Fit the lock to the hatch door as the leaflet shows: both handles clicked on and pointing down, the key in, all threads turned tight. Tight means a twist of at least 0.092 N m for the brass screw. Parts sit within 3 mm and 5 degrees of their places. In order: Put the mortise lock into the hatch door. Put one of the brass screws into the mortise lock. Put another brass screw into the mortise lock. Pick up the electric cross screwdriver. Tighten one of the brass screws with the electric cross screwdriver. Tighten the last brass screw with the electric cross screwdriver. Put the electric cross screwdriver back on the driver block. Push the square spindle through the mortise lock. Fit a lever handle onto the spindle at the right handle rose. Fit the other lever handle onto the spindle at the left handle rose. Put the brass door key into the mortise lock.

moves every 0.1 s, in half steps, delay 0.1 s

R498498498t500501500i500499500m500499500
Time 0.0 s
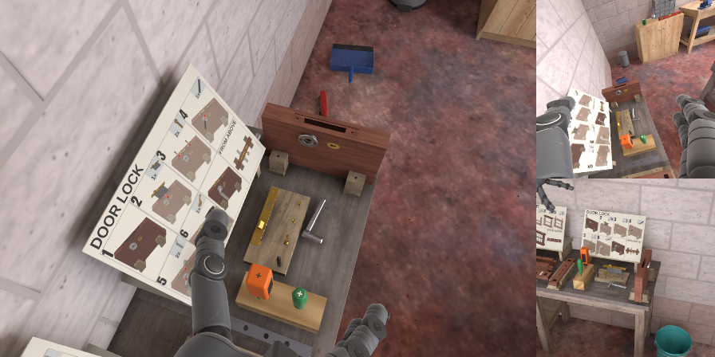C562 R499600269530554579582529450152t500408677i515590678m485590678e549483173

R501504494498498504500t500509500i500491500m500491500
R503514488493496507500t500512500i500488500m500488500
R510530481486490514500t500511499i500489499m500489499
R517546474479484526500t500508499i500490499m500490499
R524556471474482531500t500506500i500489500m500489500e643504547
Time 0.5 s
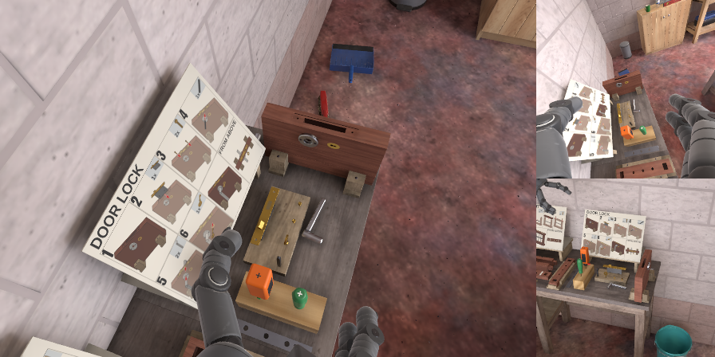C562 R499606266521561576582532452133t500421677i515576678m485576678e558483177

R526562467470482533500t500506500i500488500m500488500e650512546
R520562464470480533500t500506500i500488500m500488500e662530557
R518562464470480533500t500507500i500488500m500488500e671552568
R518562468468480532500t500508500i500488500m500488500e673570569
R515552474473484527500t500509500i500488500m500488500
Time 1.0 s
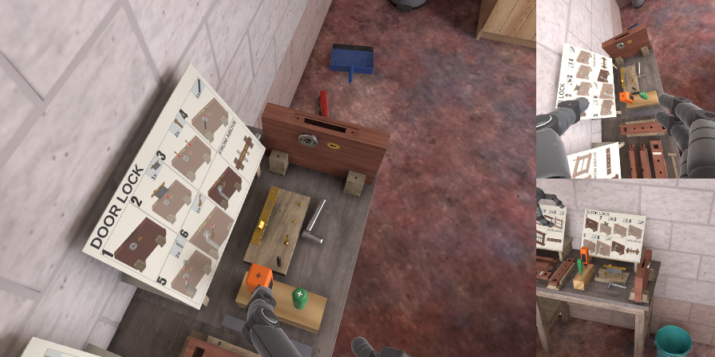C562 R505625257485582556578545456101t500433677i515557678m485557678e605492194

R511534479482488520500t500509500i500488500m500488500
R500516484489492511500t500509500i500488500m500488500
R495504491t500510500i500488500m500488500
Rt500510500i500488500m500488500
Rt500511500i500488500m500488500
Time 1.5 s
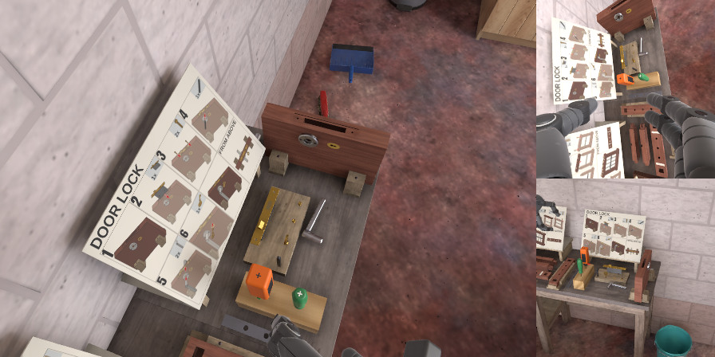C562 R506631254474584547576548456068t500448677i515538678m485538678e618499199

Rt500512500i500488500m500488500
Rt500512500i500490500m500490500 B501498502
Rt500512500i500495500m500495500 B504494506
Rt500512500i500497500m500497500 B509489511
Rt500512500i500498500m500498500 B513484517
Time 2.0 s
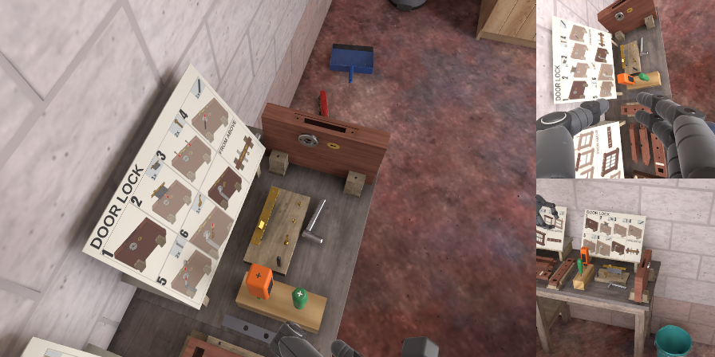C562 R506630254474584547576548457040t500464677i515526678m485526678e619499200

Rt500507498i500493498m500493498 B518478523
Rt500503500i500499500m500499500 B522473528
Rt500508498i500495499m500495499 B526468533
Rt500516495i500490497m500490497 B530463538
Rt500500501i500502501m500502501 B533460542
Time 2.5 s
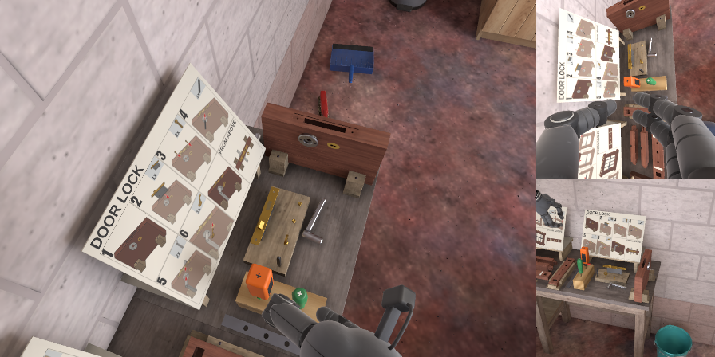C562 R502630266468585543581548466016t500480674i515519677m485519677e621499226

B537456546
Rt500491503 B540453549
B541451551
B544448554
Ri500501500m500501500 B545447556
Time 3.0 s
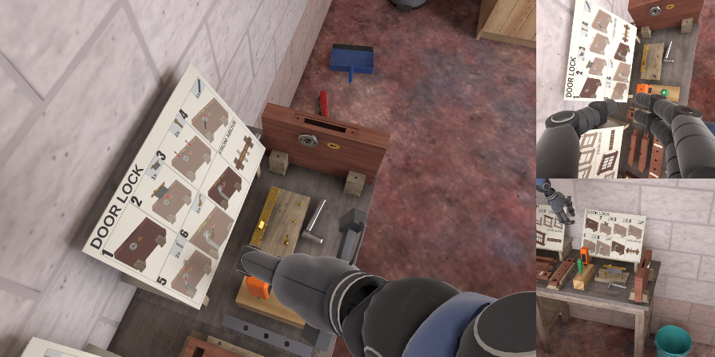C562 R493631282461585536586548482027t500474677i515524678m485524678e617499265

B546445557
B547445558
B546446557
B546446557
B545447555
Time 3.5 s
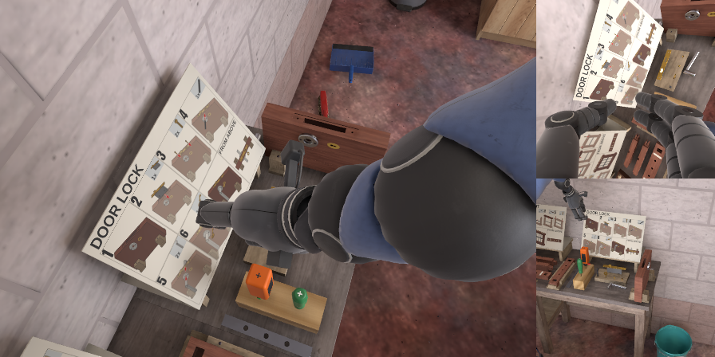C562 R479631298454585527588548501028t500474677i515524678m485524678e603499307

B544448554
B541451551
B539454548
B536457545
B533460541
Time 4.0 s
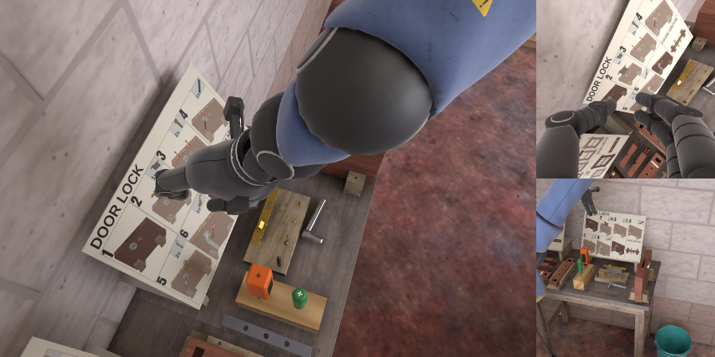C562 R466631308450585518586548516028t500474677i515524678m485524678e588499336

B529465537
B525470532
B521474527
B516479521
B512484516
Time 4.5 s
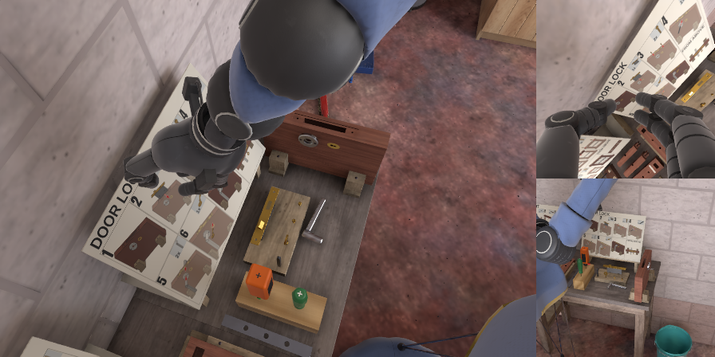C562 R455631313448585512584548527028t500474677i515524678m485524678e572499358

B508490510
hold
hold
hold
hold
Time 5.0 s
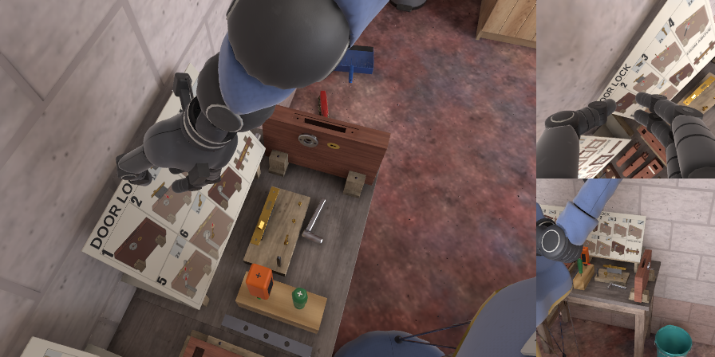C562 R453630314448585511583548529028t500474677i515524678m485524678e567499363

hold
R506508503498502500500
R512520503496504498500
R523538509495510495500
R533556514493514493500e487526525
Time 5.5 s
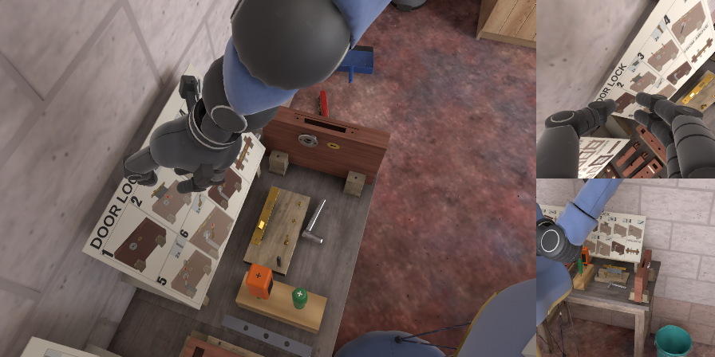C562 R455635316450586511585547524028t500474677i515524678m485524678e567502366

R542572521491516491500e486534531
R546582523489518491500e485544539
R549586526489520489500e483550542
R550584524489520489500e483550540
R548586524489522489500e483552538
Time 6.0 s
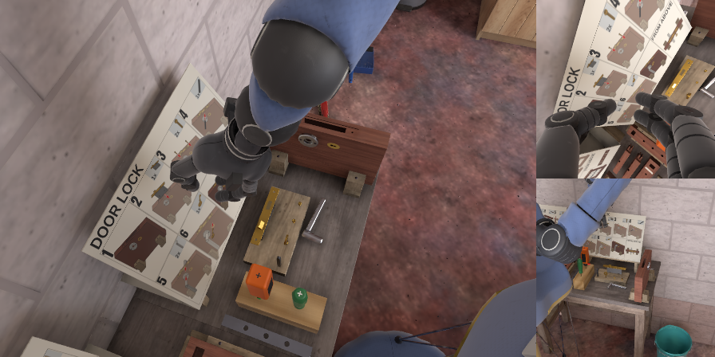C562 R468658323460591510591540504028t500474677i515524678m485524678e563512375

R548584524491522489500e483554538
R550586524491520489500e483556538
R548584524491520489500
R548586524491522489500
R548586524493522489500e486562537
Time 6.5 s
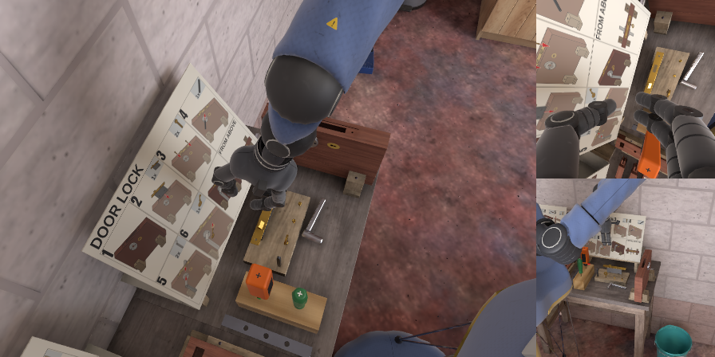C562 R481682330471595508594530482028t500474677i515524678m485524678e558527385

R542584523495520489500e482560532
R532582520495516491500
R514580514497510494500e490594549
R501576510498506496500e495620558
R491568507e503628559
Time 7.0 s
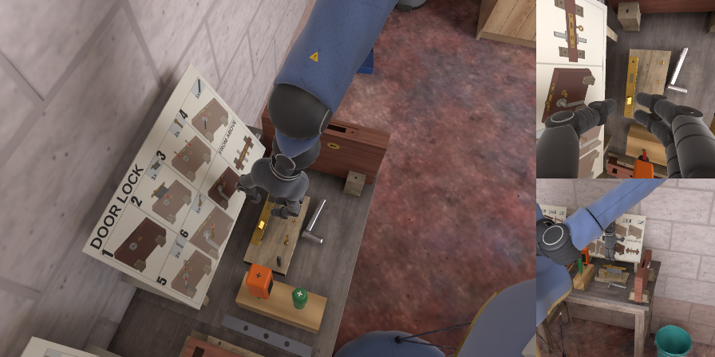C562 R488705336479598507592522469028t500474677i515524678m485524678e554550396

R488558503e506620549
R490540501e506592533
R492522497e508556521
R496508496e509528513
hold
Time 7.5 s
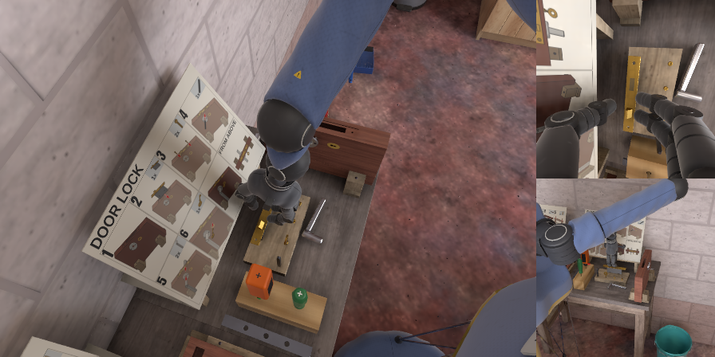C562 R486716337479598507592522469028t500474677i515524678m485524678e555570404

R500496498
hold
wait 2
R498496496
R498494496
hold
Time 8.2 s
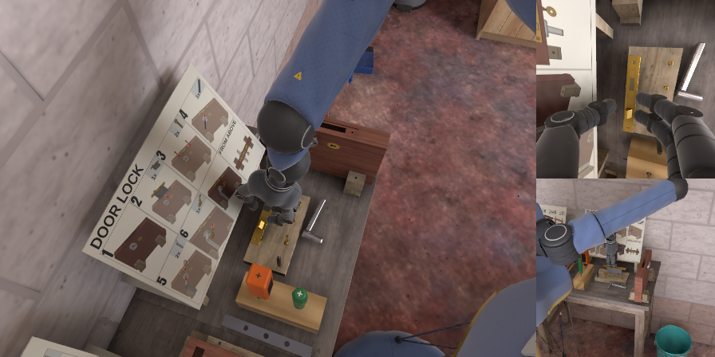C562 R485715337479597507592522469028t500474677i515524678m485524678e554570403

hold
hold
R502502496
R502508496
R502518496e510540515
R502528498e516564522
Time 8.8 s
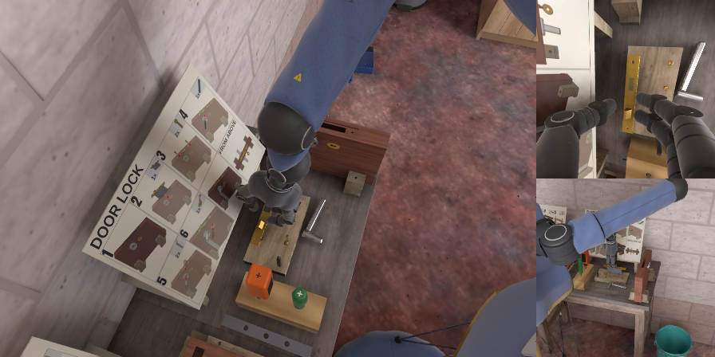C562 R486717337479597507592522469028t500474677i515524678m485524678e555573404

R504534498500502500500e514560520
R502534498e505542511
R500528496e501528506
R500522496e502522504
R500514498e504516504
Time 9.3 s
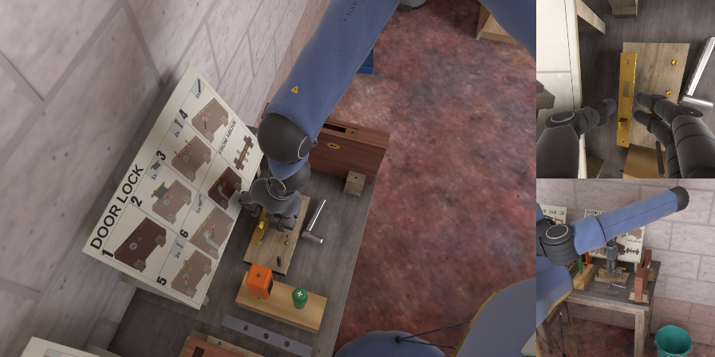C562 R486726337479598507592522468028t500474677i515524678m485524678e554584406

R500510498e507512507
Re505508505
hold
hold
Rt500505500i500494500m500494500
hold
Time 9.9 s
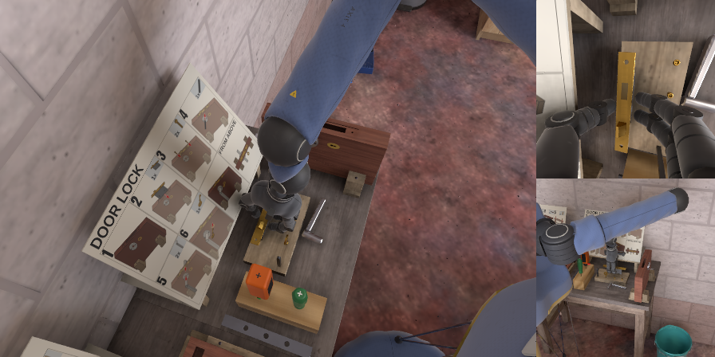C562 R486728337479597507592522468026t500475677i515523678m485523678e554585407

Rt500505500i500494500m500494500
Rt500505500i500494500m500494500
Rt500505500i500494500m500494500
Rt500501500i500499500m500499500
Rt500507497i500495498m500494498
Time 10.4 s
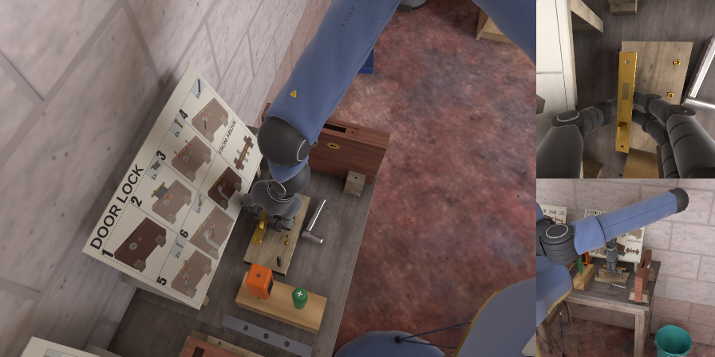C562 R486727337479597507592522468015t500480677i515517679m485517679e554585407

Rt500515493i500489495m500489495
Rt500520491i500485493m500485493
Rt500517492
Rt500517493i500484494m500484494
hold
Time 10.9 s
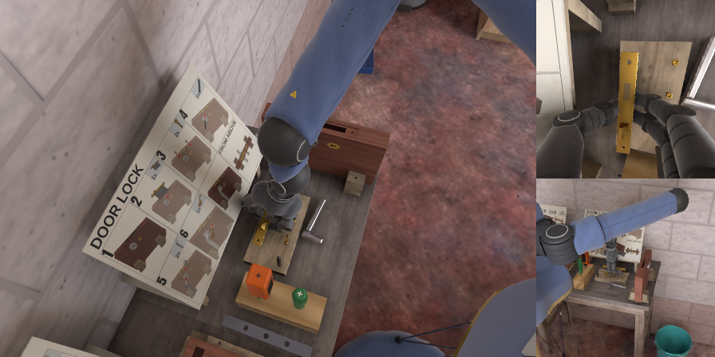C562 R486728337480598507592522468010t500484675i515516678m485516678e554585407

hold
R496490498
R496484498
R498470498
R500456498
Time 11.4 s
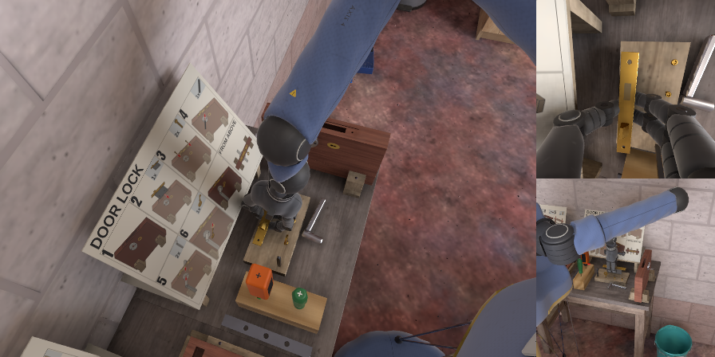C562 R487726337480598507592521468009t500484675i515516678m485516678e555583406

R504438496e526458505
R512424499500504502500e536446506
R525416507496514502500i500484493m500484493e555444511
R538412517494528501500e573446517
R549418532490542501500e594456523
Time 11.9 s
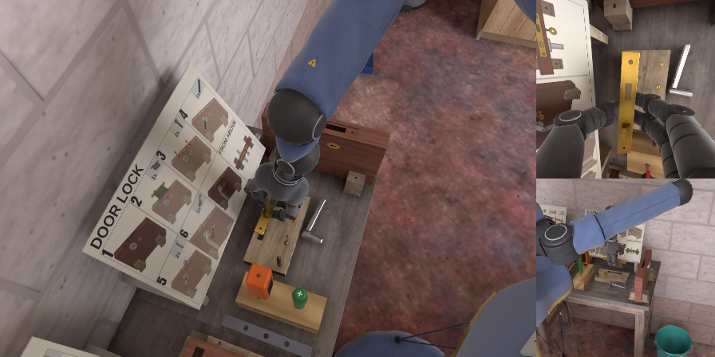C562 R490709338479597507589522461007t500485675i515515678m485515678e562572407

R555424545486554500500e612464525
R556430555484560498500e624474527
R551430560484562498500e624480521
R541430563486564498500e613480513
R531432566486564498500e604484508
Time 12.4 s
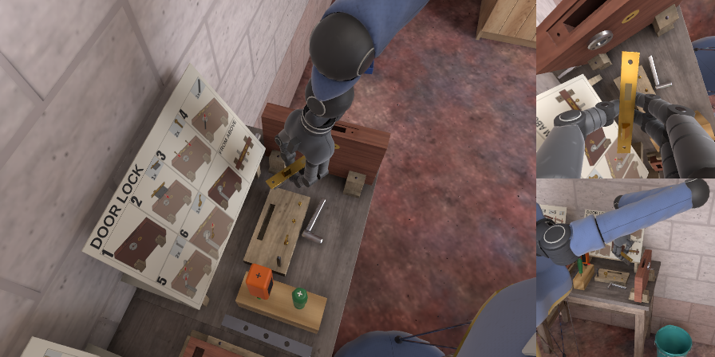C562 R505689352481598504557514419007t500485675i515515678m485515678e591562413

R524432569486566496500e596490505
R522434571486566496500e588494502
R526440573486564496500e587498500
R530448572486562496500e581504499
R531466562488558497500e570514502
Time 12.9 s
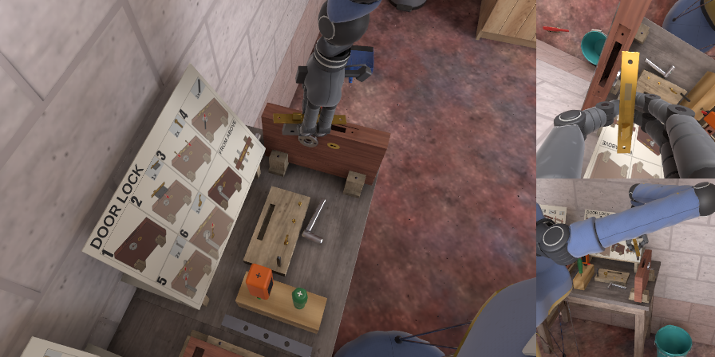C562 R512673372485599500500500400007t500485675i515515678m485515678e617559414

R528486550492548497500e550518502
R520508533496532498500e530520503
R512520516498518498500e516520504
R505520505e507518505
R500512500e504514504
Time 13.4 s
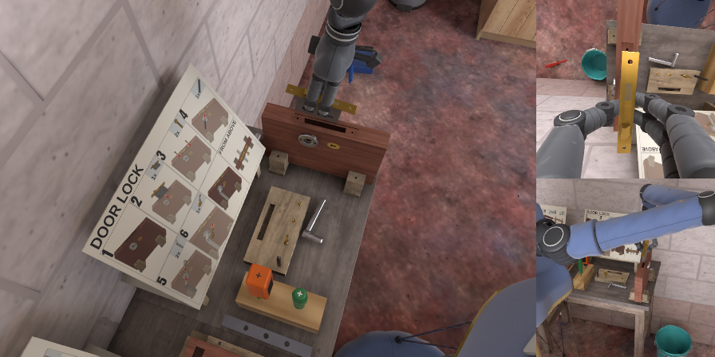C562 R518674382487599498468494405007t500485675i515515678m485515678e628563415

R500502498e504508502
R500498496e504504500
Re506504501
R500494496
hold
R500496496
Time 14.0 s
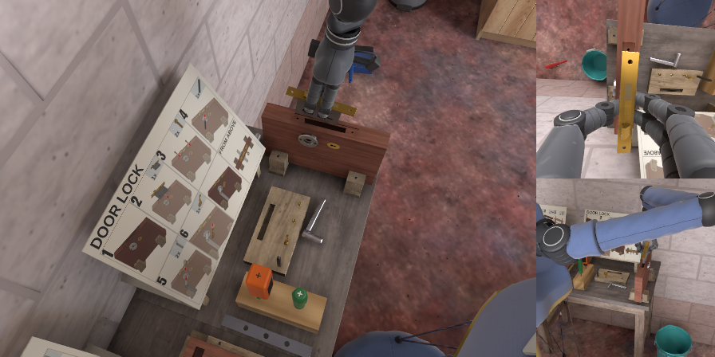C562 R518676382487599499468495405007t500485675i515515678m485515678e628564415

R503500494
R505504495498500502500t500514494i500484493m500484493
R507506493496500502500
R511508493496500502500
R513510491498500502500
R513508491
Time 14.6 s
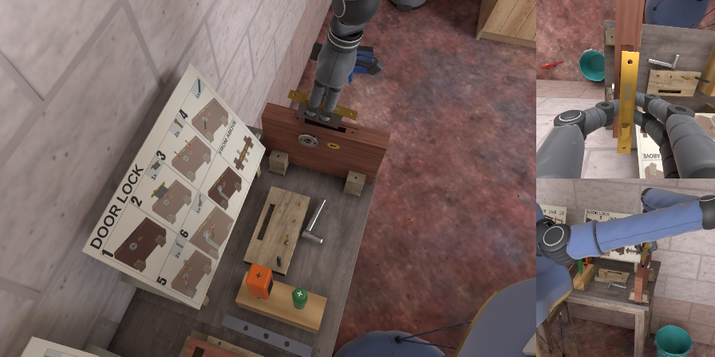C562 R519678382486599497468492406007t500485675i515515678m485515678e630566416

R511504491
R511502493
R511500493
R509498495498500498500
R504498496498500496500
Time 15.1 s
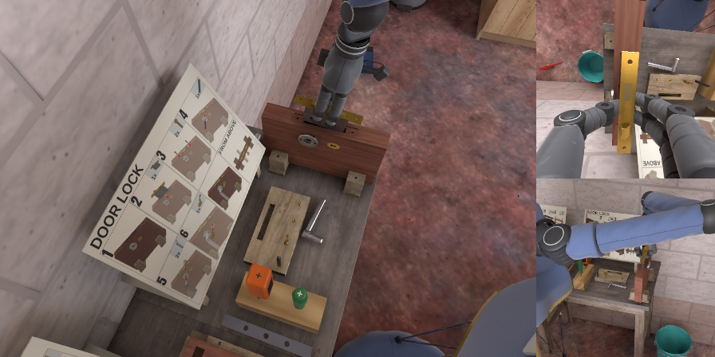C562 R522681380486599496468492406007t500485675i515515678m485515678e633569416

R498500498497500492500
R496500498497500490500e472488501
R494502497497500490500
R494502497497500492500
R496504498497500492500
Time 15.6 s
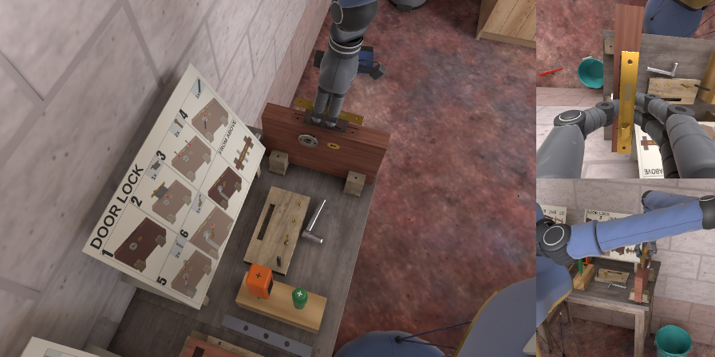C562 R522682380494600493468491406007t500485675i515515678m485515678e626566416

R498502500
R498502498
R500498496500500498500
R500496496
hold
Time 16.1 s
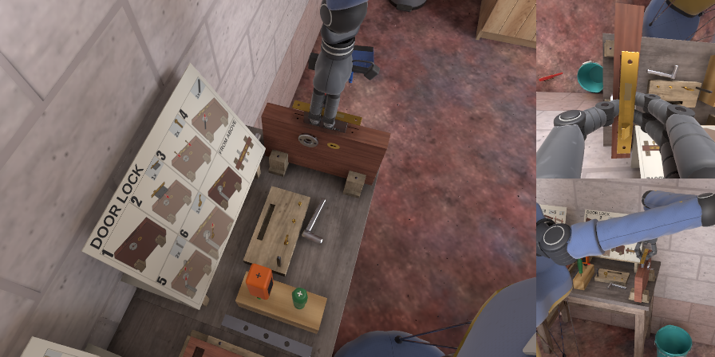C562 R521684381497600492467491406007t500485675i515515678m485515678e622566416

hold
hold
R500500496
R498504496500500498500t500513495m500483493
R498508498498500496500
R498512498498500496500
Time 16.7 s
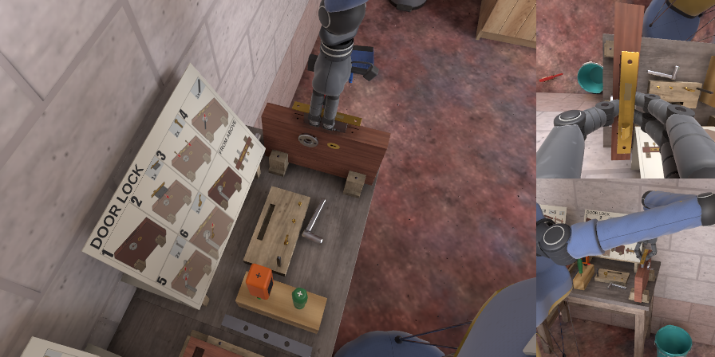C562 R521685381498600492467492406007t500485675i515514678m485514678e620566416

R500512498500500496500
R500508496t500511496i500488495m500488495
R500502496t500504499i500496499m500496499
Rt500499500i500501500m500501500
Rt500498500i500502500m500502500
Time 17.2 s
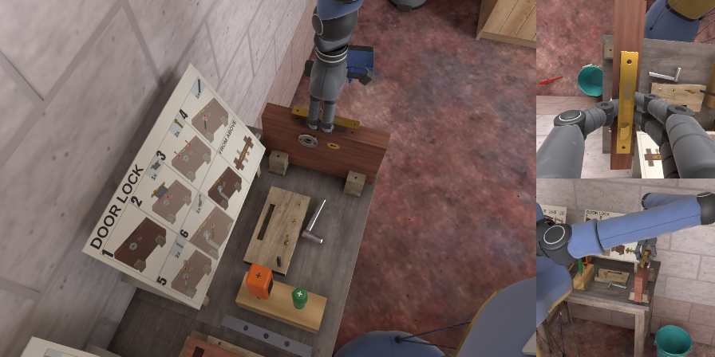C562 R521689381501600492467492406008t500484676i515515678m485514678e618567417

Rt500498499i500502499m500502499
Rt500499499
hold
hold
Rt500497500i500504500m500505500
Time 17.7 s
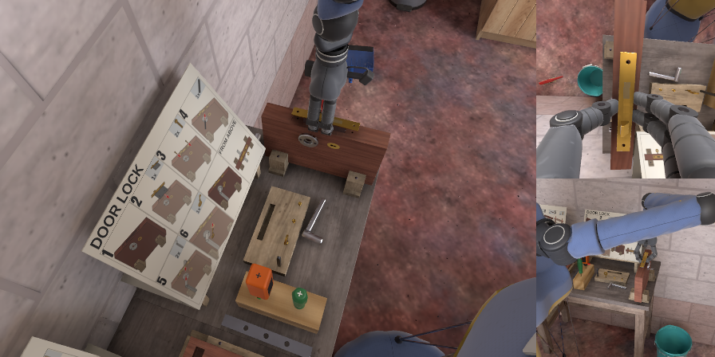C562 R521689381501600492467492406016t500479676i515519678m485518678e618567417

Rt500494500i500507500m500508500
Rt500493500i500508500m500508500
Rt500497500i500504500m500504500
Ri500501500m500501500
Ri500499500m500499500
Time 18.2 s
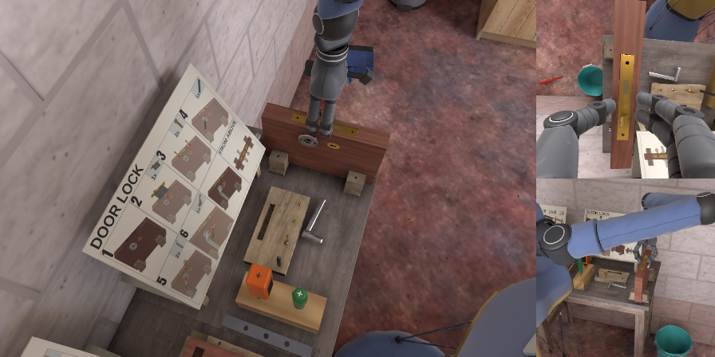C562 R521688381501600492467492406031t500473676i515526678m485526678e618567417

hold
Rm500499500
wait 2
Rt500491504i500509503m500509503
Rt500474507i500530506m500530506
Rt500449503i500545503m500545503
Rt500446497i500553497m500553497
Rt500463494i500537494m500538494
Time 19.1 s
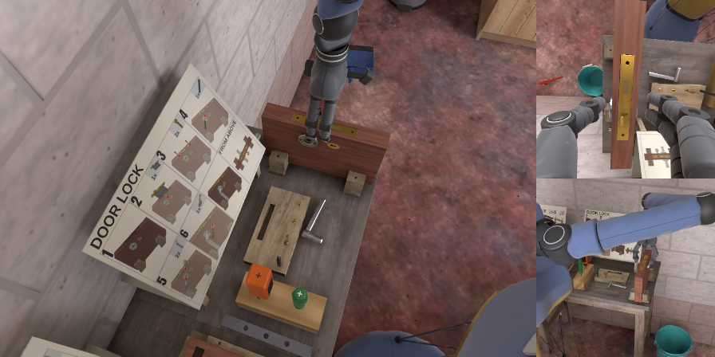C562 R521688381501600492467492406084t500446683i515553684m485553684e618567417

Rt500483495i500521495
Rt500494497
hold
R500496496
R500490496
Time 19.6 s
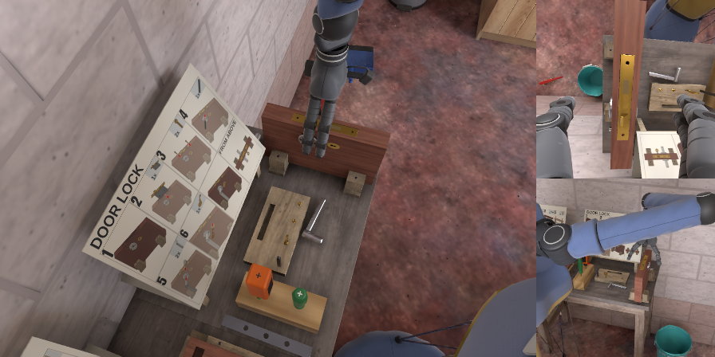C562 R521688381501600492467492406152t500408677i515591678m485590678e618567417

R500482496t500505500i500496500m500496500
R499474492500504498500t500513501i500488500m500488500e502490498
R498472486500510498500t500512500e498486496
R493480477500516498500t500510499i500490499m500490499e492488497
R491488471502522498500t500507499i500490499m500490499
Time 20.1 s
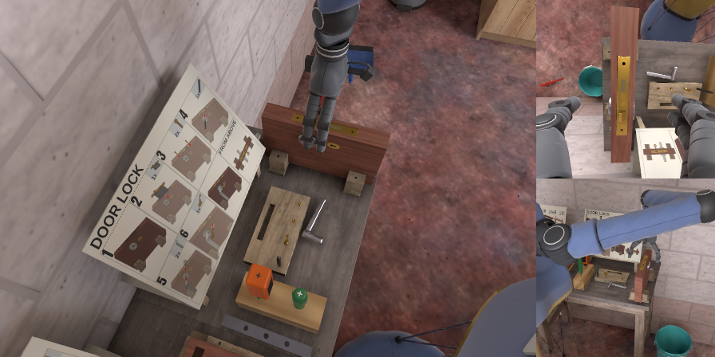C562 R521683379501600492462493408136t500420677i515579679m485578679e617564416

R490494469502524498500t500506500i500489500m500489500
R492500467502526498500t500506500i500488500m500488500
R493500471502528498500t500506500i500488500m500488500
R493496475502528500500t500507500i500488500m500488500
R494494479502526500500t500508500i500488500m500488500
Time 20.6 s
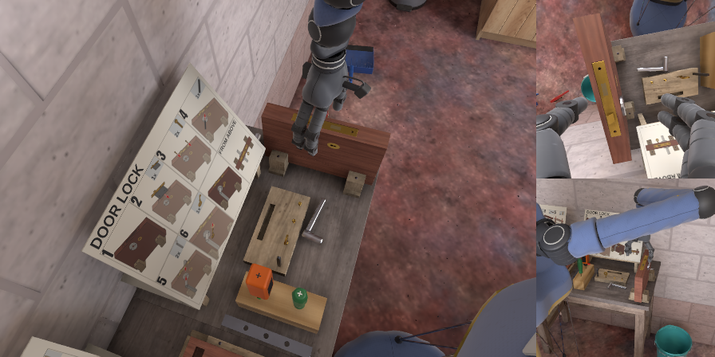C562 R518683372501600494441495420108t500431677i515561678m485561678e612563416

R496492481502526500500t500509500i500488500m500488500e490496497
R496490483502526500500t500509500i500488496m500488495
R496490485502528498500t500509500i500488491m500488490
R498492486502528498500t500509500i500487483m500486483
R496492483502526500500t500509500i500488486m500488487
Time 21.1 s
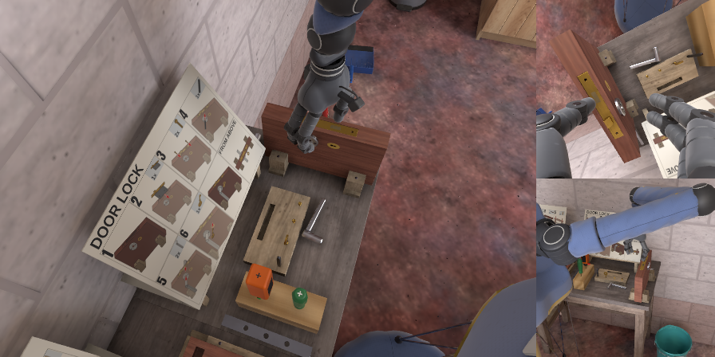C562 R517681368500600496422498438074t500444677i515541671m485540671e609562415

R498492484502526500500t500512493i500490492m500490493
R498490486502526500500t500512488i500490498m500491498
R496490485502526498500t500512484i500487499m500487499e488492497
R496492485502526498500t500512489i500488500m500489500
R496500483502524500500t500509494i500495500m500495500
